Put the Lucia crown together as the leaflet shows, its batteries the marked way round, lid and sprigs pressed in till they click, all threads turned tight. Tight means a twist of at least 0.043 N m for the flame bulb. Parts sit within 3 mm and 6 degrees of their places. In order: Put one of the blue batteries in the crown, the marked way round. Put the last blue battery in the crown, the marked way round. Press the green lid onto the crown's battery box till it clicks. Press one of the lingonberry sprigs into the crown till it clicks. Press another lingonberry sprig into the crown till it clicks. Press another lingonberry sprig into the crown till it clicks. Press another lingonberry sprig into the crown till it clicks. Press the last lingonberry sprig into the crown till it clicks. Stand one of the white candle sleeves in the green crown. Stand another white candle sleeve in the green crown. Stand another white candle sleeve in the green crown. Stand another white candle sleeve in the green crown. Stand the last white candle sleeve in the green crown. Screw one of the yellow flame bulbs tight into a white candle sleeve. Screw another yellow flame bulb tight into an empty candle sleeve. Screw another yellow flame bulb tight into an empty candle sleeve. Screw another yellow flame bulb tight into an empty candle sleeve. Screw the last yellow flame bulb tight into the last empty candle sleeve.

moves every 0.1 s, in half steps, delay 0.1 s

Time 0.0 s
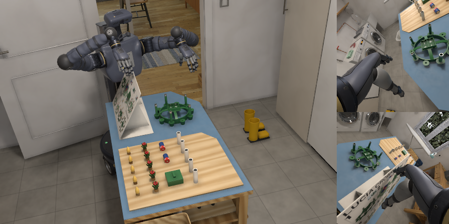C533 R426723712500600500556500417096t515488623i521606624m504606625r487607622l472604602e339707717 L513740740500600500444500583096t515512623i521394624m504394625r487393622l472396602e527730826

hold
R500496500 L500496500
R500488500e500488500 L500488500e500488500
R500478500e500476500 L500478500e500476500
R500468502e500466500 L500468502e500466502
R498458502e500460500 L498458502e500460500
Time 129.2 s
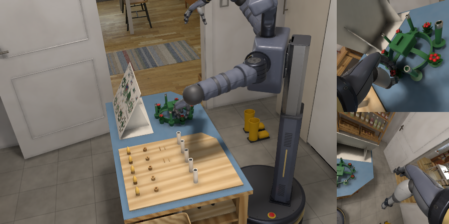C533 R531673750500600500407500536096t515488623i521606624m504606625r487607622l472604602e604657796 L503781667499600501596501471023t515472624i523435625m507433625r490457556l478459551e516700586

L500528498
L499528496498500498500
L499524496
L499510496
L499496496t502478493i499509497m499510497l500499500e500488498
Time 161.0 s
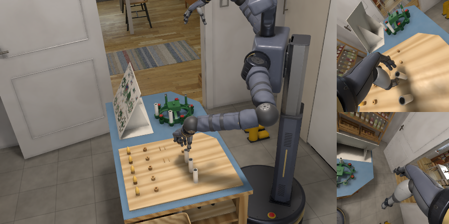C533 R530673750500600500407500536096t515488623i521606624m504606625r487607622l472604602e604656796 L505770581500600500542500409033t515477624i524429625m506429625r490460566l479461560e586701539

L502542500
L500536500t500498500i500502500m500502500e488504501
L500524500t500496500i500501500r500500499e492510502
L500512500t500498500i500502500r499500500e494504501
L500504502t500496500m500502500r500500499e498500500
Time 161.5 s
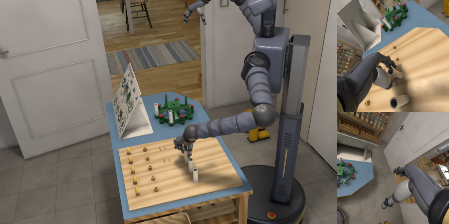C533 R530673750500600500407500536096t515488623i521606624m504606625r487607622l472604602e604657796 L505778581500600500542500409028t515474624i524431625m506431625r490460566l479461560e584702540

Lt500501500m500501500r500500501
Lt500496499i499501500m500502499r500500499
Lt500498500i500503500m500504500r500500501
Lt500497500i500504500m500505500
Lt500498501
Lt500497500i500504500m500505500
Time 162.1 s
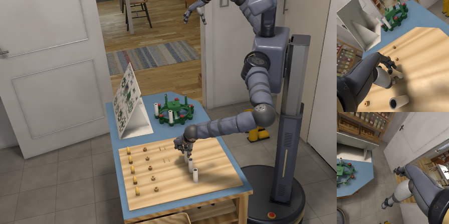C533 R530674750500600500407500536096t515488623i521606624m504606625r487607622l472604602e604657796 L505778581500600500542500409022t515471624i524434625m506435625r490460566l479461560e584702540

Lt500497500i500504500m500505500
Lt500501500i500504500m501500500
Li500504500m500499500
Li500504500
Li500505500
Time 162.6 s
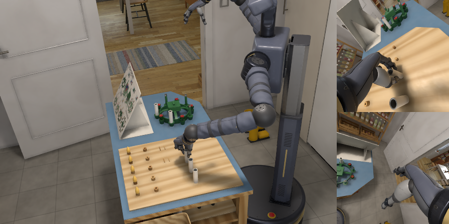C533 R530673750500600500407500536096t515488623i521606624m504606625r487607622l472604602e604657796 L505778581500600500542500409018t515471624i524440625m506437626r490460567l479461560e584702540

Lt500495499i499501499m500503499r500500499
Lt501490498i499502499m500505498r500500497l501500497
Lt501492498i499501499m500504499
Lt501493498i500503499r500500497
Lt501492498i499504498m500504498r500500497l501500497
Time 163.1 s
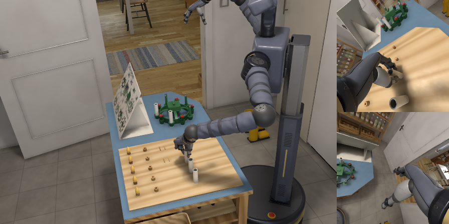C533 R530674750500600500407500536096t515488623i521606624m504606625r487607622l472604602e604657796 L505778581500600500542500409015t515469624i524440625m506439625r490460564l479461557e584702540

Lt501491498i499505498m500505498r500500497
Lr500500497
Lr500500497l500500498
Ll500500498
L500492500r500499497l500499498
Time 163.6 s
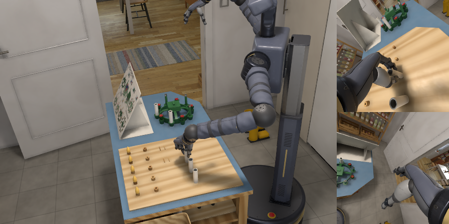C533 R530673750500600500407500536096t515488623i521606624m504606625r487607622l472604602e604657796 L505778581500600500542500409015t515469624i524441625m506439625r490460560l479461554e584702540

L500482500
L502466500500502500500
L505450503500504500500r499499499l500499499
L514436519500512500500
L525428540500518500500
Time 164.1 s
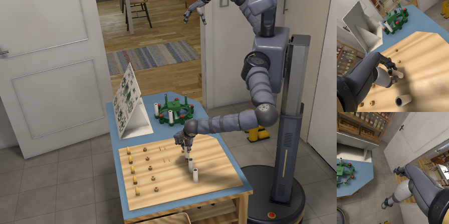C533 R530673750500600500407500536096t515488623i521606624m504606625r487607622l472604602e604657796 L507768583499600500538500408015t515469624i524441625m506439625r490459557l479459552e587702539

L539430565500526498500t500490497r500499499l500499499
L548436590500536498500t501488497i499505499m499506498e492498500
L548448606500542500500t501487496i499506498m499507497r500499499e470502502
L543460613500544500500t501487496r500499499
L536470619502546498500i499507498
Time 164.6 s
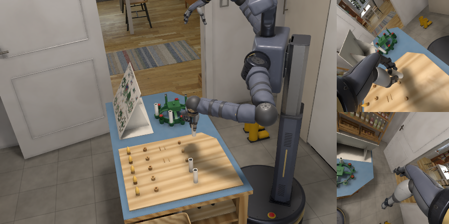C533 R530673750500600500407500536096t515488623i521606624m504606625r487607622l472604602e604656796 L518752607499600499506500400014t515469624i524441625m506439625r490458556l478458551e582700540

L529476625502548498500
L517480627502550500500
L510486629502550500500
L501490629502548500500
L491492631502544500500
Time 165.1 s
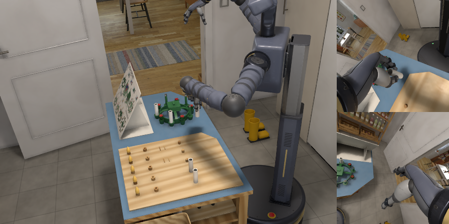C533 R530673750500600500407500536096t515488623i521606624m504606625r487607622l472604602e604656796 L523747638500600500465500406014t515469624i524441625m506439625r490457556l478458551e555693547

L481496629500542500500e362462618
L474502624500538500500e383468622
L470504609502530502500e413484611
L472508588502522502500e440498591
L476512560502514502500e461502568
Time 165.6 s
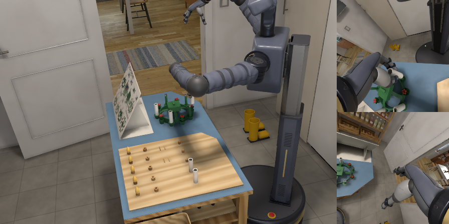C533 R530674750500600500407500536096t515488623i521606624m504606625r487607622l472604602e604657796 L517747670500600500435500424014t515469624i524441625m506439625r490457556l478458551e521685577

L481516537502508500500
L489518517
L495518505t500492498i499504498m500505498
L498516500
L500510500500500502500
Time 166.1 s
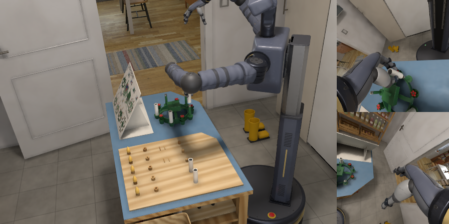C533 R530673750500600500407500536096t515488623i521606624m504606625r487607622l472604602e604657796 L514752677500600500431500428014t515469624i524441625m506439625r490457556l478458551e515687588

L502506500i499504499
hold
hold
hold
L500506498
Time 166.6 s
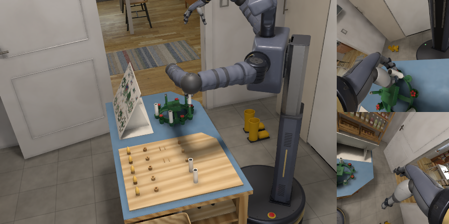C533 R530674750500600500407500536096t515488623i521606624m504606625r487607622l472604602e604657796 L514753677500600500431500428014t515469624i523441625m506439625r490457556l478458551e515687588

L500512498
L500510500500500498500
L498506500
L500508500
L500510500
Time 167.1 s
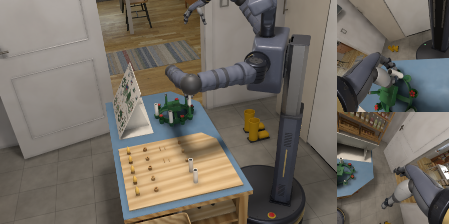C533 R530674750500600500407500536096t515488623i521606624m504606625r487607622l472604602e604657796 L514756677500600500431500428014t515469624i523441625m506439625r490457556l478458551e515688589

L502512500
L500512500
L500508500
hold
hold
